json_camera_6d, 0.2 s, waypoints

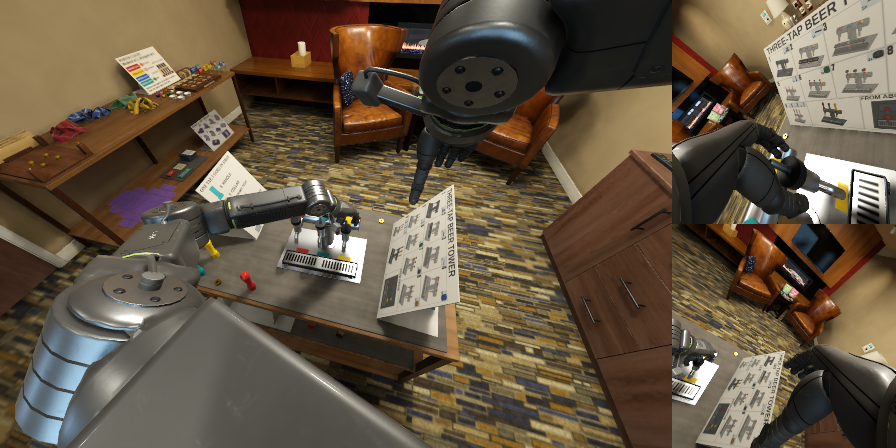R 127 -68 321, 0 64 77, 49 -67 56, 81, tips 13 -10 103, 18 89 104, 3 90 105, -11 90 102, -24 88 86. L 33 10 721, 0 64 77, -79 47 -38, 54, tips 12 -6 104, 20 -72 105, 5 -72 105, -8 -34 55, -18 -33 50. Base. Camera 773, 0 -64 -77
{"right": {"position": [0.127, -0.068, 0.321], "rotation": [-0.870, -0.379, 0.317, 0.494, -0.667, 0.558], "gripper": 0.081, "thumb": [0.013, -0.010, 0.103], "index": [0.018, 0.089, 0.104], "middle": [0.003, 0.090, 0.105], "ring": [-0.011, 0.090, 0.102], "little": [-0.024, 0.088, 0.086]}, "left": {"position": [0.033, 0.010, 0.721], "rotation": [0.608, 0.611, -0.507, -0.794, 0.470, -0.385], "gripper": 0.054, "thumb": [0.012, -0.006, 0.104], "index": [0.020, -0.072, 0.105], "middle": [0.005, -0.072, 0.105], "ring": [-0.008, -0.034, 0.055], "little": [-0.018, -0.033, 0.050]}, "base": [0.000, 0.000, 0.000]}

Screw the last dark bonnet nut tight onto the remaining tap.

{"right": {"position": [0.128, -0.068, 0.321], "rotation": [-0.870, -0.379, 0.316, 0.494, -0.667, 0.558], "gripper": 0.081, "thumb": [0.013, -0.010, 0.103], "index": [0.018, 0.089, 0.104], "middle": [0.003, 0.090, 0.105], "ring": [-0.011, 0.090, 0.102], "little": [-0.024, 0.088, 0.086]}, "left": {"position": [0.032, 0.010, 0.721], "rotation": [0.608, 0.611, -0.507, -0.794, 0.470, -0.385], "gripper": 0.046, "thumb": [0.012, -0.011, 0.105], "index": [0.020, -0.067, 0.105], "middle": [0.005, -0.067, 0.105], "ring": [-0.008, -0.034, 0.055], "little": [-0.018, -0.033, 0.050]}, "base": [0.000, 0.000, 0.000]}
